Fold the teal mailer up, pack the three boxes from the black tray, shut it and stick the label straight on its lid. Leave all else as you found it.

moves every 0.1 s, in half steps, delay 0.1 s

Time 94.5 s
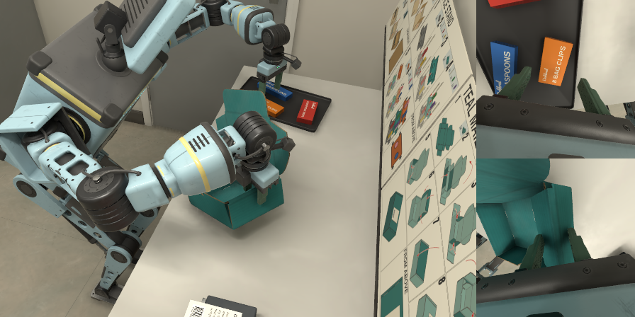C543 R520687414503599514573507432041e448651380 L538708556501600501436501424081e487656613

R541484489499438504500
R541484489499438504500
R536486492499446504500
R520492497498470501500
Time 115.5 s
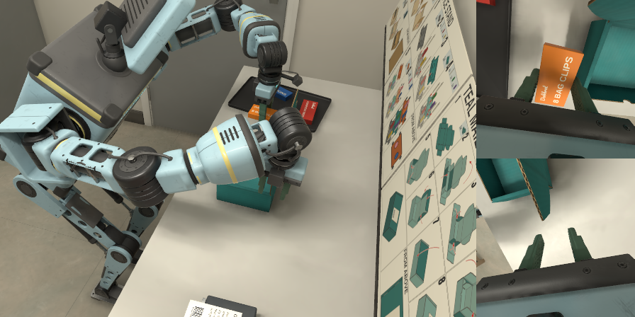C543 R528684413493599513596510473042e459651393 L531701508500600501465501406053e502645579

L478506404498496499500e514496419
L478506404498496499500e507494419
L478506404500496500500
L478506406500496500500
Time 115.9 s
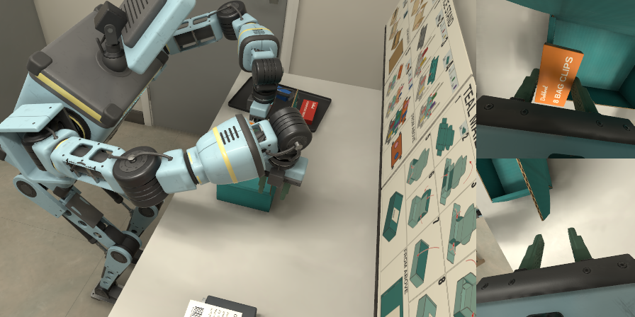C543 R528684413493599513596510473042e459651393 L526702486500600501468501405053e504645559

L478506406500496500500
L478506404498496499500e489504409
L476508403498496499500e483504409
L479506410500496500500e478506412
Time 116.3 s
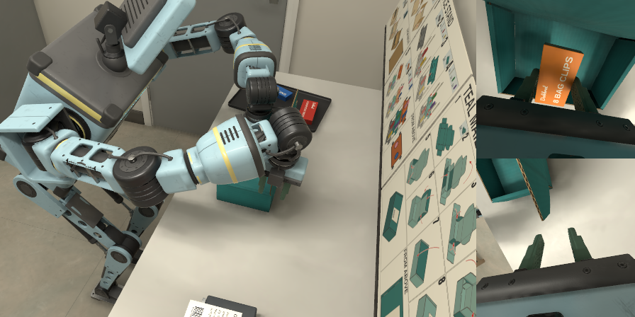C543 R528684413493599513596510473042e459651393 L522703468500600501471501404053e503646544

L487502446e485506444
L497500482e496506486
Le501504502
hold
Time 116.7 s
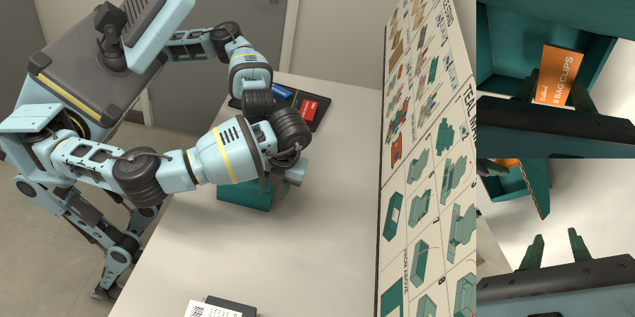C543 R528684413493599513596510473042e459651393 L520704458500600501472501404053e500647532

L500506500
L500536500
L499568502
L501582502e510534501
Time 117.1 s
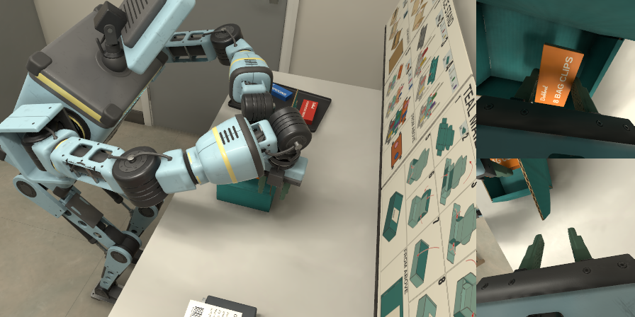C543 R528684413493599513596510473042e459651393 L520712458500600501472501404053e501651532

L502580501
L500560500
L500538500
L502518501
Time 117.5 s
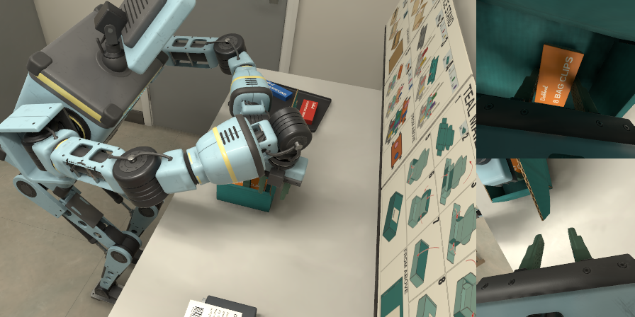C543 R528684413493599513596510473042e459651393 L520724458500600501472501404053e503657532

L502514501501498498514
hold
hold
L500504500500500500500
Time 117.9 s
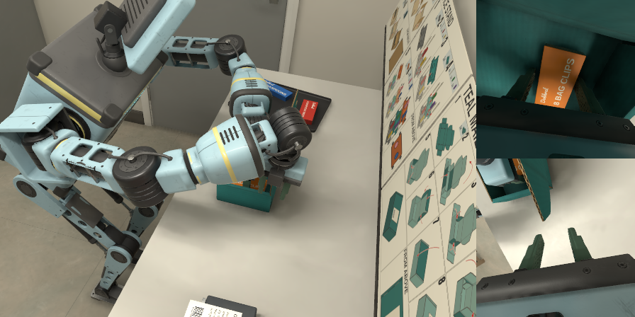C543 R528684413493599513596510473042e459651393 L520725458500600500472501404067e503658532

hold
hold
L500460500
L499416502500502500503e491452503
L503396511500504500500
